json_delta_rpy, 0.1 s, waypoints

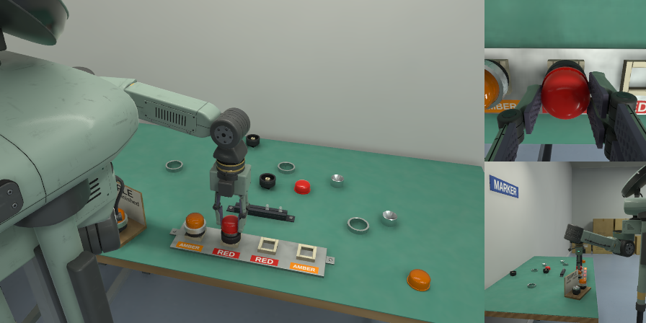R 549 -101 77, 0 0 -100, 26 -97 0, 43. Base. Camera -114 -499 716, 74 41 -52, 49 -87 1

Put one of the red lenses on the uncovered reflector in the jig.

{"arm": {"position": {"x": -0.2, "y": -0.7, "z": -11.5}, "rotation": {"roll": -0.1, "pitch": -0.1, "yaw": -0.8}, "grip": 0.31}, "base": {"forward": -0.2, "left": -0.2, "turn_left": 0.0}}
